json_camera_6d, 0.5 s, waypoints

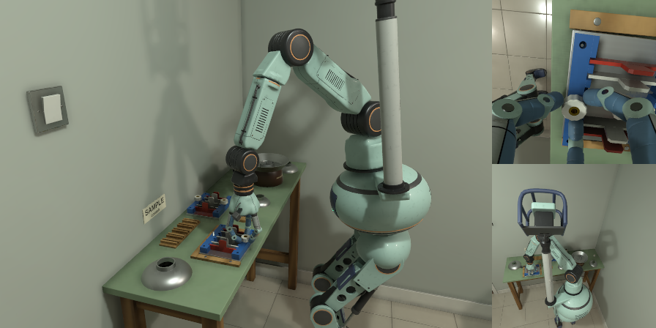R -1 224 1137, 4 94 33, -72 -20 67, 27, tips 0 -22 146, 21 8 146, -17 12 146. Base. Camera 634, -2 -94 -33
{"arm": {"position": [-0.001, 0.224, 1.137], "rotation": [-0.695, 0.261, -0.670, -0.718, -0.202, 0.666], "gripper": 0.027, "thumb": [0.000, -0.022, 0.146], "index": [0.021, 0.008, 0.146], "middle": [-0.017, 0.012, 0.146]}, "base": [0.000, 0.000, 0.000]}

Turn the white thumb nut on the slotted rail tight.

{"arm": {"position": [0.008, 0.186, 1.153], "rotation": [-0.667, 0.268, -0.695, -0.744, -0.193, 0.640], "gripper": 0.030, "thumb": [0.000, -0.024, 0.146], "index": [0.022, 0.010, 0.146], "middle": [-0.018, 0.013, 0.146]}, "base": [0.000, 0.000, 0.000]}
